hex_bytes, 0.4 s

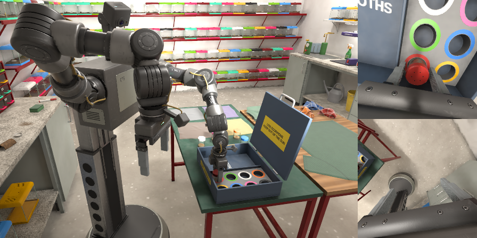R -63 360 536, 0 100 0, -35 0 -94, 110. L 187 743 950, 0 100 0, 18 0 -98, 57. Base. Camera 799, 0 42 91, 100 0 0

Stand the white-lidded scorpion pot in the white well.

8008008008008008000008087FC6CD8008008007BB800800800
